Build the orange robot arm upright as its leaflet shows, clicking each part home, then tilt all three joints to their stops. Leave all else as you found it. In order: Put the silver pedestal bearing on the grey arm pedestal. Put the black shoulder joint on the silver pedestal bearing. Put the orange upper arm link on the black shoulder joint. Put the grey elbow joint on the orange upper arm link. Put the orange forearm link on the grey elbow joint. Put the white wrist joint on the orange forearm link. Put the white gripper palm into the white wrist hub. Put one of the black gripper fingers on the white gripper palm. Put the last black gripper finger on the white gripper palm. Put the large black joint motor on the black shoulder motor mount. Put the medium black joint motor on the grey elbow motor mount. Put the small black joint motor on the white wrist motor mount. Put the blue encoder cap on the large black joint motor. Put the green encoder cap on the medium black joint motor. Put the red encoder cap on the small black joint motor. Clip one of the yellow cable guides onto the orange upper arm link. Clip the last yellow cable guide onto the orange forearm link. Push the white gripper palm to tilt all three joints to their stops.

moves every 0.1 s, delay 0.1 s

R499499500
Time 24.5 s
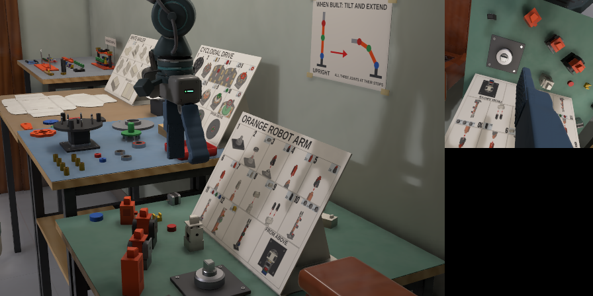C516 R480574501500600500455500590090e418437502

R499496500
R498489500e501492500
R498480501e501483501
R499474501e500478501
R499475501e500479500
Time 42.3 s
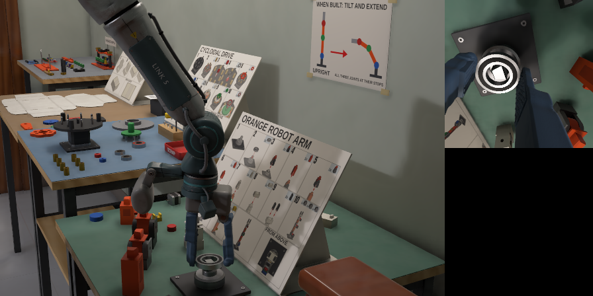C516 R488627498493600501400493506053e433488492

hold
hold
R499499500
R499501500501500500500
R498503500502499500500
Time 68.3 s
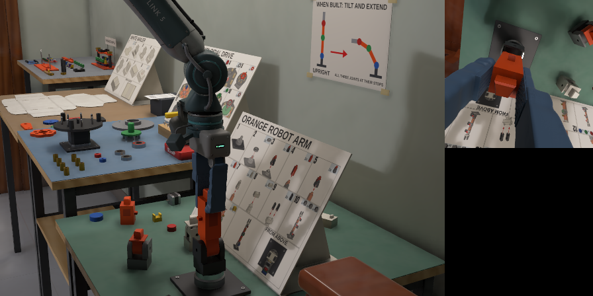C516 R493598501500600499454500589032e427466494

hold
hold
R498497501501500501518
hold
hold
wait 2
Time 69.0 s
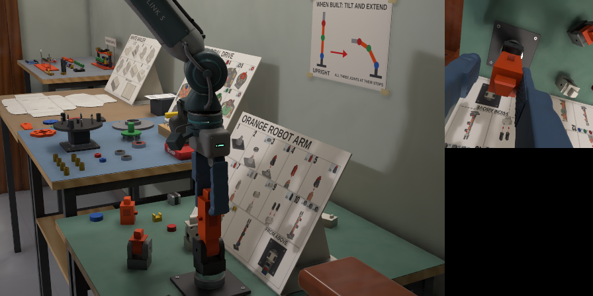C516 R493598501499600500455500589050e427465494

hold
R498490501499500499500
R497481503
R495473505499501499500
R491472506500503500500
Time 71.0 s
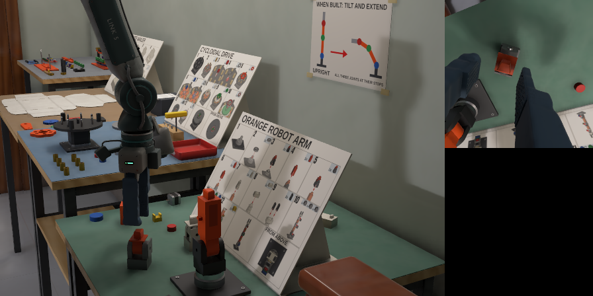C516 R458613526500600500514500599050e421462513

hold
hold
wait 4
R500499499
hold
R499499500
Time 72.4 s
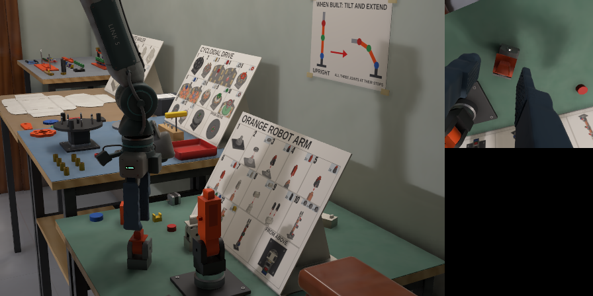C516 R458617526500600500514500599050e421464514

R499520500
R499519500
R498520500
R499520500
R500519499
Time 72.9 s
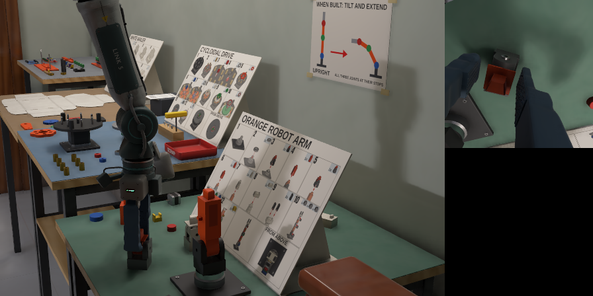C516 R458629526500600500514500599050e425475515

R499518499
R499516499
R498513498
R499507497
R499502498
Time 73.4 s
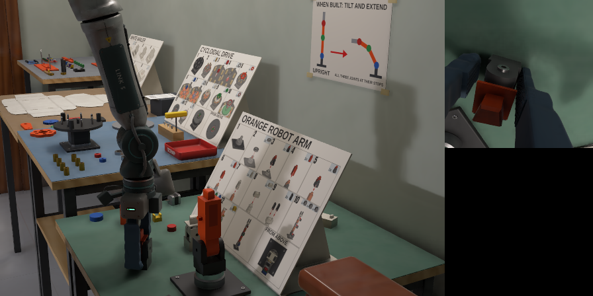C516 R458638526500600500514500599050e427483516

hold
hold
R499499500500500500460
R499499500500500500460
R499499500500500500460
R499498500500500499462
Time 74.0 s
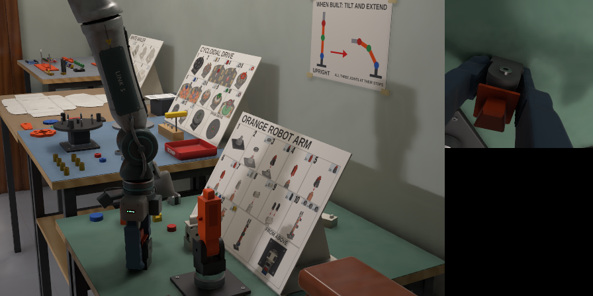C516 R458638525500600500514500599037e427484515

hold
hold
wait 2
R501488499500502500500
R502476497500506500500
R507465492500516500500
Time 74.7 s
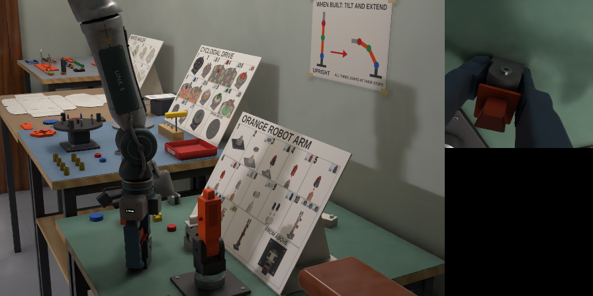C516 R458637525501600500515500599037e427483515

R510460487500526501500
R513458484501532501500
R514460483500533500500
R514462483500534500500
R514463484500534501500
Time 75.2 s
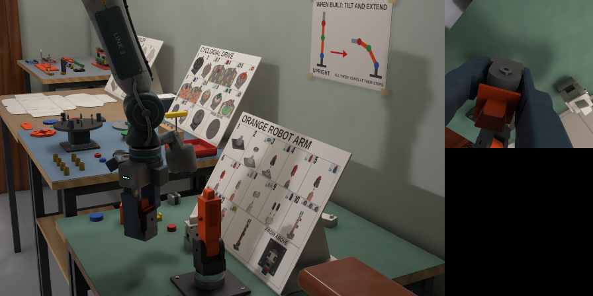C516 R464617519501600501558499582037e424466508

R514465483500534501500
R514466484499533500500
R514469484499533500500
R514471484500534500500
R514474483500534500500
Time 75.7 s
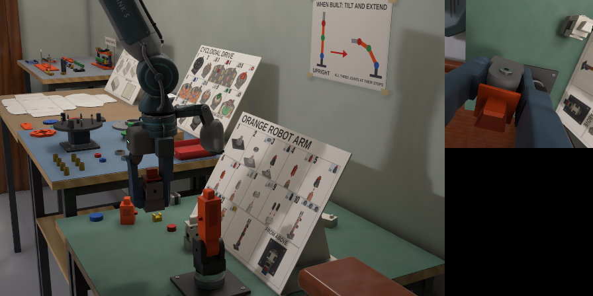C516 R472599510500600500595500532037e421455500

R514476483500533500500
R513480484500533501500
R514482484500534501500
R514483484499534500500
R514485484499534500500
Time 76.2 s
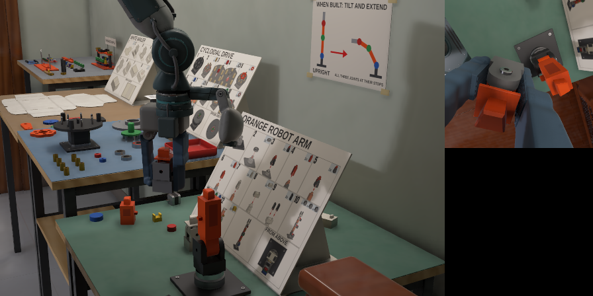C516 R480588501500600501595501470037e419450493

R513487485500533500500
R513489485500532500500
R512491486499528500500
R509493488499524501500
R506494492500518500500
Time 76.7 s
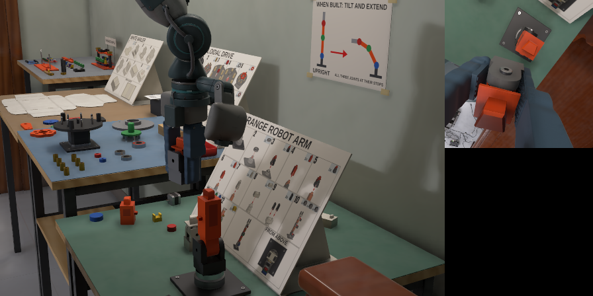C516 R487582492500600501562501421037e420450488

R504495495500512500500
hold
hold
R498499500500500499500
hold
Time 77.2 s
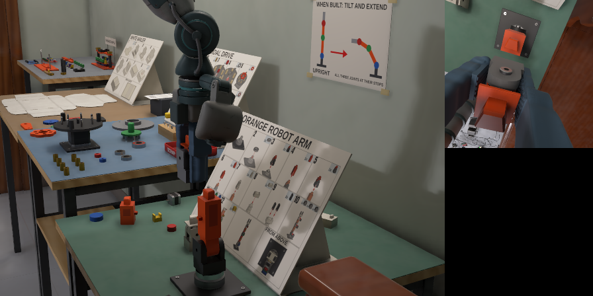C516 R490581489499600500546501411037e420451487

hold
R505501504500500500500
R512504508
R516507511
R516508511
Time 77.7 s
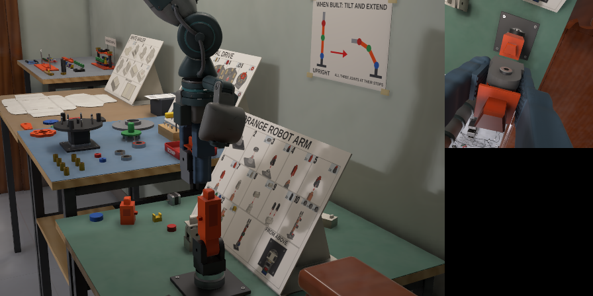C516 R492582491500600501545501411037e422453487

R510509508
R504509503
R500505501
R499500500
hold
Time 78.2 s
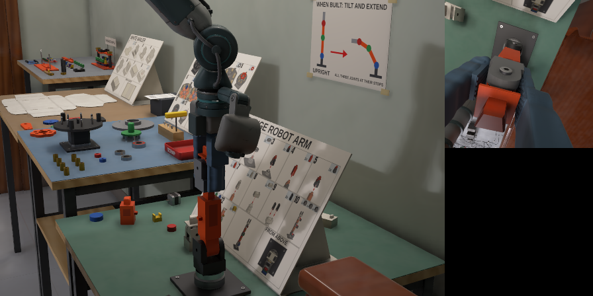C516 R498587494500600500545501411037e425460489

hold
hold
R498501500
R498503500
R498504501
R499504501
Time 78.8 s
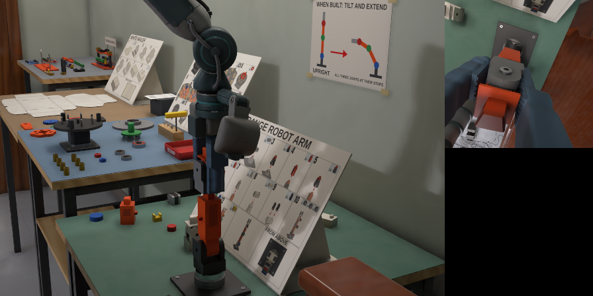C516 R497588494500600501545500411037e425461489

R499504500
R498503500
R498503500
R498503500
R499504500
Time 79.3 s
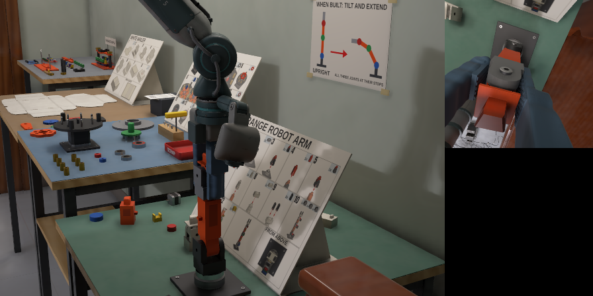C516 R497591494500600501545501411037e426463489

R499504501
R498505500
R498507500
R498509500
R498511500
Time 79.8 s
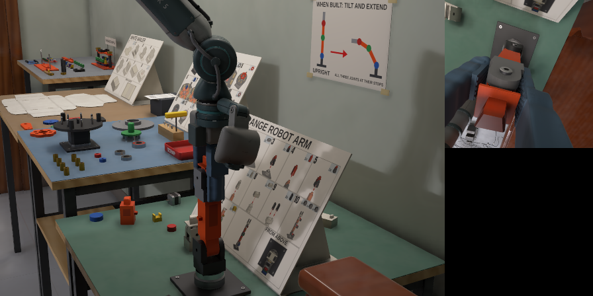C516 R497591494500600501545501411037e426464489

R498512500499500500500
R498515500
R499499500
hold
hold
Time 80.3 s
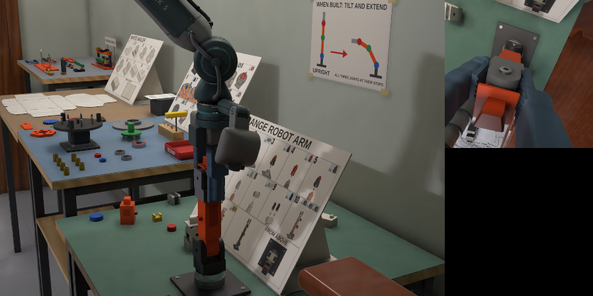C516 R497592494500600501545501411037e427464489

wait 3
R498498500
R498497500
hold
hold
R498497500499500500512
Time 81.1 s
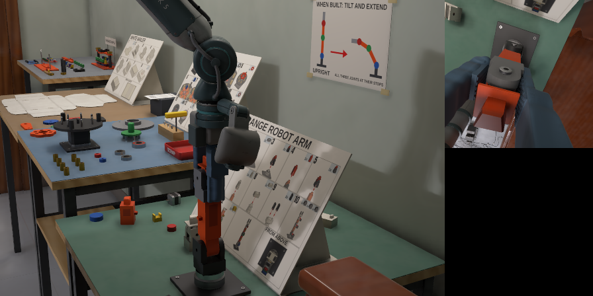C516 R497592494500600501545501411037e426463489

hold
hold
hold
hold
hold
hold
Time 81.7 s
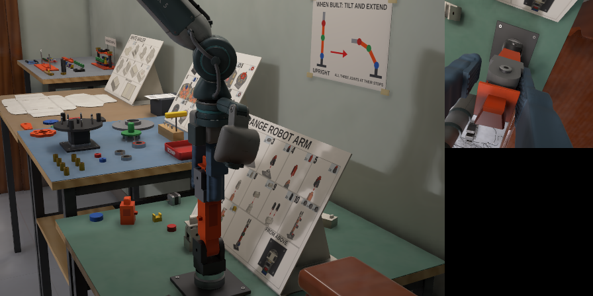C516 R497591494500600500545500411049e426463489

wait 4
R498498501
hold
hold
R499490500
R500480499501500500500
R501466499
R499459498
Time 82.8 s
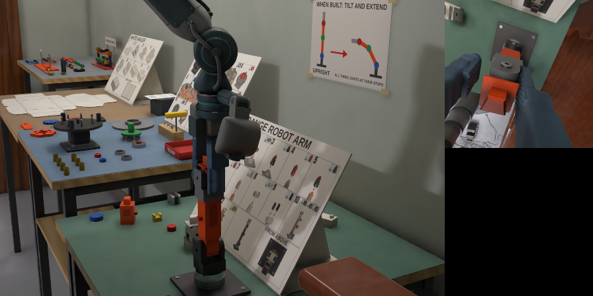C516 R498586494500600501545501411049e425461489

R499456499
R499459501
R498468503500498500500
R495478506500495500500
R489490515500488501500
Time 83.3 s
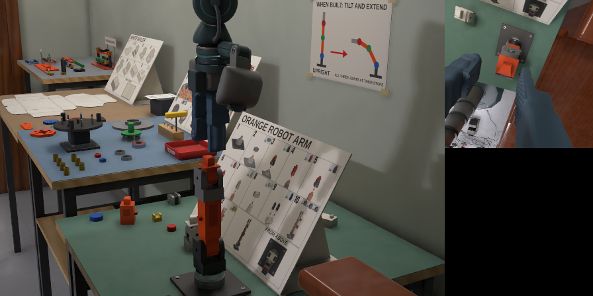C516 R497567494500600501547501412049e419449488

R484499525500480500500
R478508533500472500500
R475513537500468500500
R474515539500467499500
R474516539500467499500
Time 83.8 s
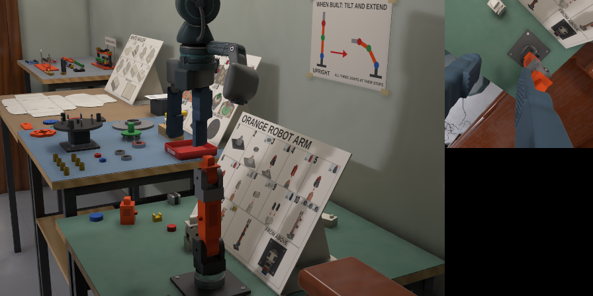C516 R488570509499600501581501441049e416445496

R474517539500467500500
R474518539500467500500
R474519539501467500500
R474519539501467500500
R474521539501467500500
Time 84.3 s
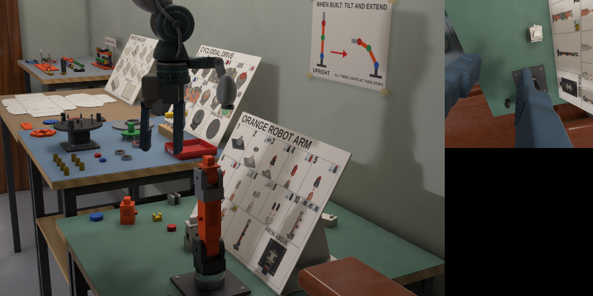C516 R474581532500600500600500506049e413447511

R474522539501467500500
R474523538501467500500
R475523538500467499500
R475525539500467499500
R474525539501467500500
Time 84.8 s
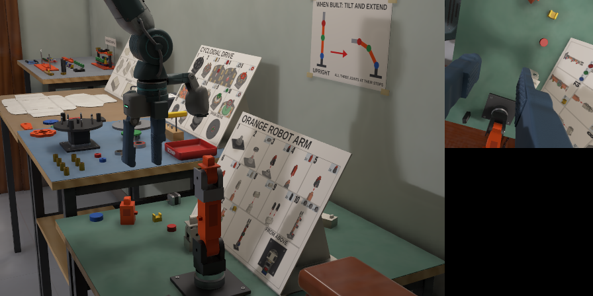C516 R462593551500600499581500558049e411452523

R475526538501467500500
R475527538501467500500
R475527538501467500500
R476526536501469500500
R479523531501473500500
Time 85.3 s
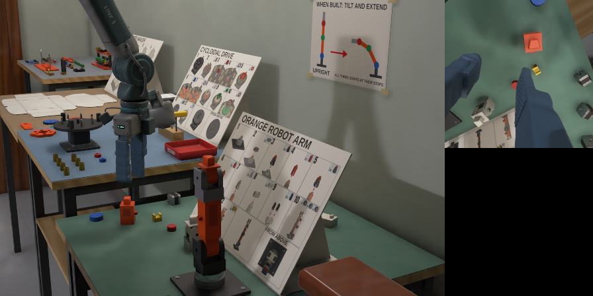C516 R450608572500600500533500594049e407463539

R482519526501477500500
R487514519501483500500
R491509513501489500500
R495504505501494500500
hold
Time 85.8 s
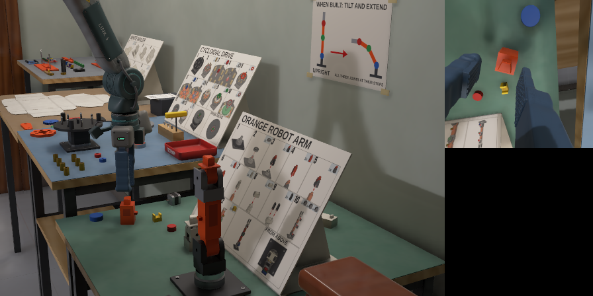C516 R442617583500600500500500600049e404472548

R500498498500500500500
hold
hold
R499499499
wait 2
R500498497
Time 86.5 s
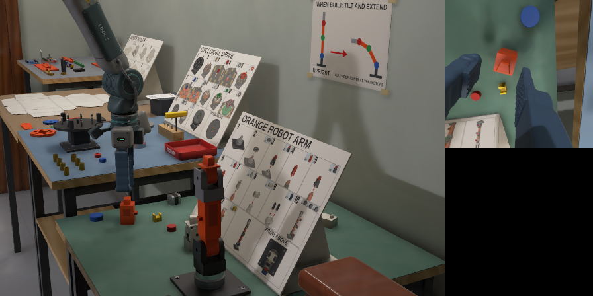C516 R442617583500600500499500600049e404472549

hold
hold
R500499499
hold
R500504499500500500496
R500513498501499500500
